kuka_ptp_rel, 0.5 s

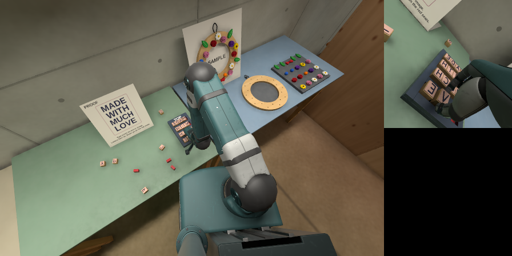R joints -20 67 128 -59 -9, 439 147 46, 14 -4 -99, 89 44 11, 12, tips 15 29 124, 15 67 125, 7 45 63. Torso joints 831. Base. Camera 6 168 945, 48 -4 -87, -8 -100 0

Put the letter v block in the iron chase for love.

PTP_REL {A1 -0.46, A2 -1.83, A3 -3.11, A4 11.65, A5 0.50}
GRIP(0.0)
